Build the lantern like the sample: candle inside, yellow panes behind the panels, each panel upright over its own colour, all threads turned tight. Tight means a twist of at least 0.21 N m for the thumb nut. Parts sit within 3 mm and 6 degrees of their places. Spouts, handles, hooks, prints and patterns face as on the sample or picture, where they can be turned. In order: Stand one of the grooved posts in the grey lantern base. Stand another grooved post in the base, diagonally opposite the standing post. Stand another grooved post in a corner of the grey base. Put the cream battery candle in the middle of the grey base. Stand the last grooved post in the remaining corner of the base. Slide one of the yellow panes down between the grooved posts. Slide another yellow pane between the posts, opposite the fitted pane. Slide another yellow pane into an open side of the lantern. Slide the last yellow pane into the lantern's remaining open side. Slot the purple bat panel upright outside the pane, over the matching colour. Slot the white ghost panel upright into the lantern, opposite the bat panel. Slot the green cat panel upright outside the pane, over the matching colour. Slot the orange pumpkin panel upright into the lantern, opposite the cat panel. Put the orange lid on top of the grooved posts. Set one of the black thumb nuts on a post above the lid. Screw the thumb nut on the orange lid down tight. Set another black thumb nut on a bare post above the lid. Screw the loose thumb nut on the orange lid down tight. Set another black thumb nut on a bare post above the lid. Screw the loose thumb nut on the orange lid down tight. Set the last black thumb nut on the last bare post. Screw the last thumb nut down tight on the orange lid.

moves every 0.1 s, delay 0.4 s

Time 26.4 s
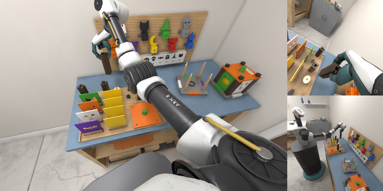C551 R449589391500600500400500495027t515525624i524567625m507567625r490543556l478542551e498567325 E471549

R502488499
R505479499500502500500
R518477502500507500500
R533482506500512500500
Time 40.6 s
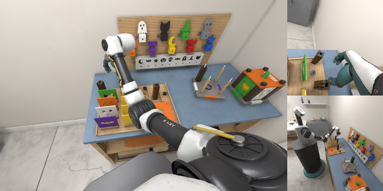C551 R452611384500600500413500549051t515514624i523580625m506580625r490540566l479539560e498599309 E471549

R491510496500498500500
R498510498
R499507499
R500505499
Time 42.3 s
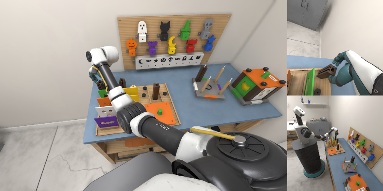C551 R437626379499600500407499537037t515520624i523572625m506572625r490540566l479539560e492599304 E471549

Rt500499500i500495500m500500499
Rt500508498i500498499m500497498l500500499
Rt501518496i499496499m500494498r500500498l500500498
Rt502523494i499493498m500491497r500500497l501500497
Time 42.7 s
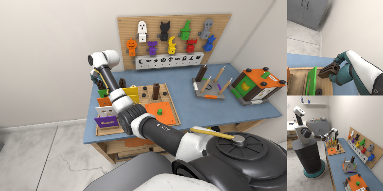C551 R437629379499600500407499537030t515523625i524568625m506567626r490540566l479539560e493600303 E471549

Ri499491498m500490497r500500497
Ri499490497m499488496r500500497l501500497
Rr500500497
R499496498r500500497l500500498
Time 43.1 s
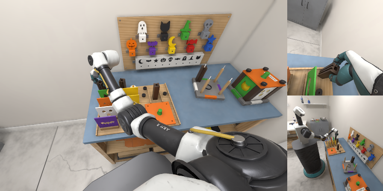C551 R437629379499600500407499537027t515525624i523567625m506567625r490540565l479539558e493600303 E471549

R499488498m500490496r500500497l500500498
R500477499
R500464499r500501498l500501498
R500454498
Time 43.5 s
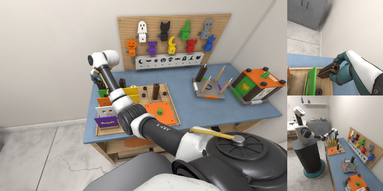C551 R437629379499600500407499537027t516525624i524567625m506566625r490540561l479539555e493600303 E471549

R499447498
R499446498r499501499l500501499
R499448498
R500453499
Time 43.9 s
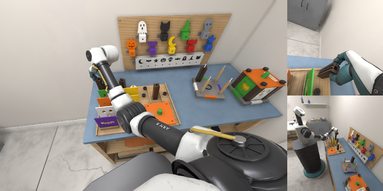C551 R437619379499600501407499537027t516525624i524567625m506566625r491540558l479540553e491596305 E471549

R500463499r500502499l500501499
R500474499
R500486498
hold
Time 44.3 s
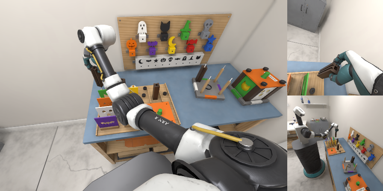C551 R437597379499600501407499537027t516525624i524567625m506566625r490541557l478541552e488586310 E471549

hold
hold
B498500495
B492499482
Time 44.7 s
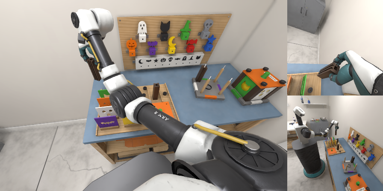C551 R437589379499600500407499537027t516525624i524567625m506566625r490543556l478542551e487582312 E471549

B483498464
B475498449
B471497440
B471497440
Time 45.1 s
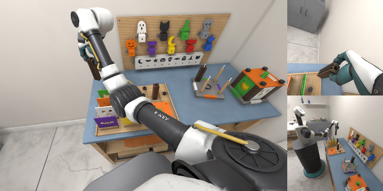C551 R437589379500600500407500537027t516525624i524567625m506566625r490543556l478542551e488582311 E471549

B475498448
B483499463
B492499481
hold
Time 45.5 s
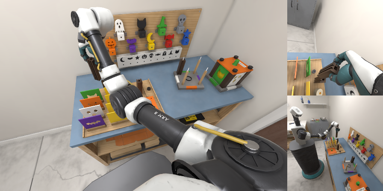C551 R437588379499600501407499537027t516525624i524567625m506566625r490543556l478542551e487583312 E471549

hold
hold
hold
hold
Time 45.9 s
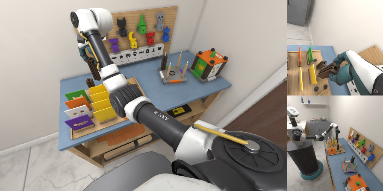C551 R436588380499600501407499537027t516525624i524567625m506566625r490543556l478542551e487582313 E471549

hold
hold
hold
hold
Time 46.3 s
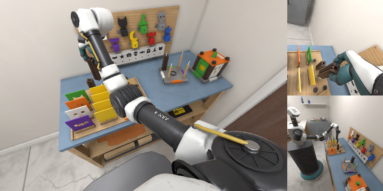C551 R437588379499600501407499537027t516525624i524567625m506566625r490543556l478542551e487582311 E471549

hold
R501487498
R505477499500501500500
R519476504500504500500
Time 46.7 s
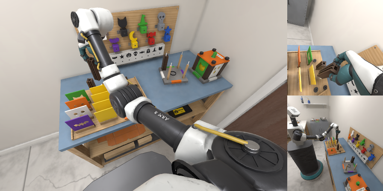C551 R437589379499600500407499537027t516525624i524567625m506566625r490543556l478542551e487582312 E471549

R536484509500507500500
R549491514500510500500
R553495515500511500500
R554497514500511500500
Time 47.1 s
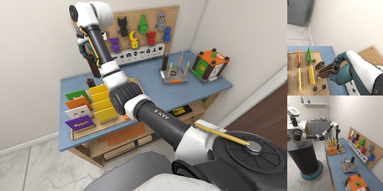C551 R440582380499600500408499540027t516525624i524567625m506566625r490543556l478542551e488580314 E471549

R553497514500511500500
R553498514500511499500
R554497514500511499500
R553497514500511500500
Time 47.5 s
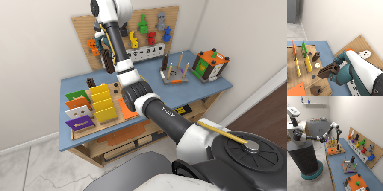C551 R461580386499600501415499553027t516525624i524567625m506566625r490543556l478542551e500585319 E471549

R554497515500511500500
R553498514500511500500
R553498514500511500500
R553497514500511500500
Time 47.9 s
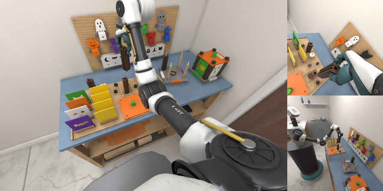C551 R484580393499600501425499566027t516525624i524567625m506566625r490543556l478542551e516588325 E471549

R553497514500511500500
R554497514501511500500
R554497514501511500500
R554497514501511500500
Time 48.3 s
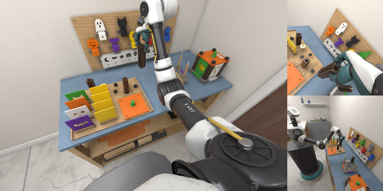C551 R506580400499600501436499577027t516525624i524567625m506566625r490543556l478542551e534588328 E471549

R554497515500511499500
R553497514500511500500
R553496514501511500500
R553497514501512500500
